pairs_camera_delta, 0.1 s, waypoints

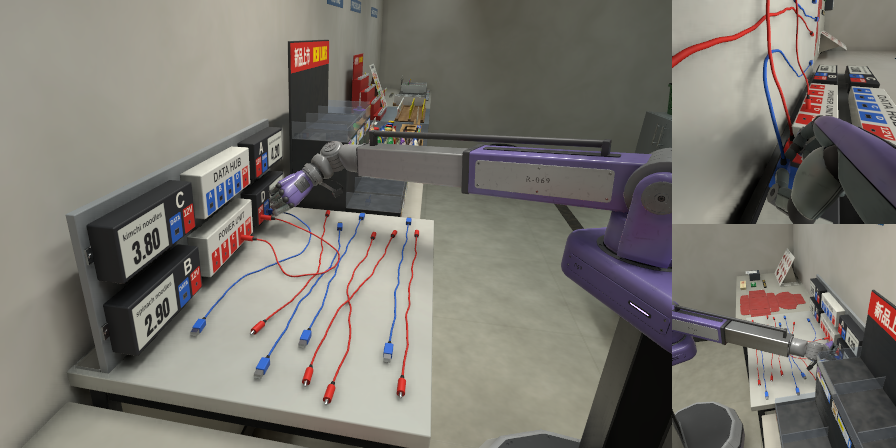R -173 -32 1240, -76 49 43, -25 40 -88, 0, tips 18 35 103, 19 60 104, 7 33 70, -8 29 64, -17 31 56. Base. Camera 1354, 2 -92 -39

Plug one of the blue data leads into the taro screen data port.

position x=-7 y=+0 z=+1 rotation rx=+0.0 ry=+0.3 rz=+0.2 thumb thumb_x=+3 thumb_y=+26 thumb_z=-20 index index_x=+6 index_y=-24 index_z=-20 middle middle_x=+0 middle_y=+0 middle_z=+0 ring ring_x=+0 ring_y=+0 ring_z=-1 little little_x=+1 little_y=+0 little_z=+1 | base forward=+1 left=+0 turn_left=+0.0
